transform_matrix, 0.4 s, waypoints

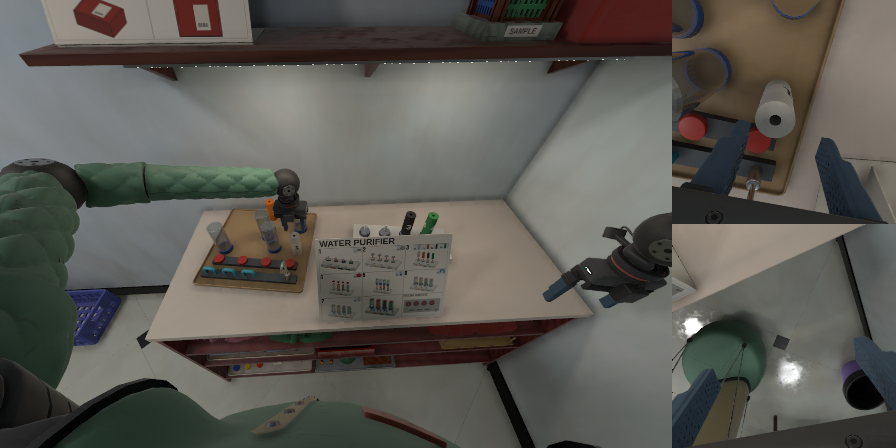R 437 -499 317, 0 0 -100, 0 -100 0, 110. L 705 232 158, 0 -1 -100, 4 -100 1, 55. Base. Head 7 47. Camera 139 8 819, 67 8 -74, 12 -99 0
right matrix: 1.000 0.000 -0.001 0.437 0.000 -1.000 0.001 -0.499 -0.001 -0.001 -1.000 0.317; gripper: 0.110
left matrix: 0.999 0.043 0.003 0.705 0.043 -0.999 -0.006 0.232 0.002 0.006 -1.000 0.158; gripper: 0.055
base: 0.000 0.000 0.000
head: 0.119 0.821

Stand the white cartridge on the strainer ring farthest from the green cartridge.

right matrix: 1.000 0.000 -0.001 0.438 0.000 -1.000 0.000 -0.500 -0.001 0.000 -1.000 0.316
left matrix: 0.999 0.046 0.002 0.703 0.046 -0.999 -0.004 0.240 0.002 0.004 -1.000 0.142
